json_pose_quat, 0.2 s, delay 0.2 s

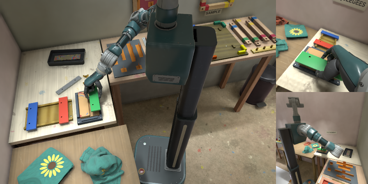R 399 -15 78, -7 39 -92, 93 35 8, 28, tips 15 17 124, 15 75 125, 7 45 63, -10 42 56, -22 42 51. Base. Camera 60 687 1005, 9 -63 -77, -99 -12 -1
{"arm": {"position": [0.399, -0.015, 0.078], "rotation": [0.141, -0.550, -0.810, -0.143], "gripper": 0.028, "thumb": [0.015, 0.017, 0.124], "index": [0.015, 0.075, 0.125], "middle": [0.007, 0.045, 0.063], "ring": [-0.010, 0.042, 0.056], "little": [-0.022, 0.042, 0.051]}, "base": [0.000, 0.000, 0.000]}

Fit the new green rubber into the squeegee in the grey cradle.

{"arm": {"position": [0.391, -0.019, 0.069], "rotation": [0.142, -0.550, -0.810, -0.142], "gripper": 0.012, "thumb": [0.016, 0.036, 0.120], "index": [0.017, 0.058, 0.122], "middle": [0.007, 0.044, 0.063], "ring": [-0.011, 0.042, 0.056], "little": [-0.021, 0.041, 0.051]}, "base": [0.000, 0.000, 0.001]}
